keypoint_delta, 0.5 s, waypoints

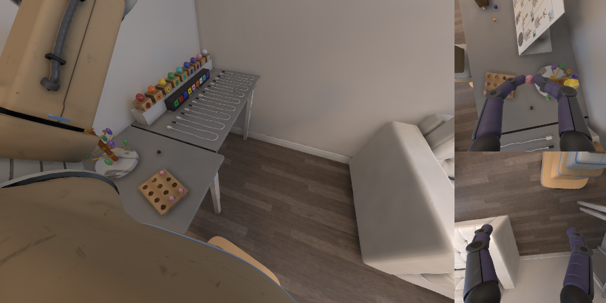R 487 284 -7, 0 100 0, -85 0 53, 126, tips 0 -74 146, 0 74 147. L -426 279 350, -26 87 -42, -85 0 52, 10, tips 0 12 146, 0 -14 146. Base. Head 32 50. Camera 586, 0 77 64, 100 0 0

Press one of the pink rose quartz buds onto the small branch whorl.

R500500500 L462494518464499596417500587t500482492i500526487 B500500500 E499500
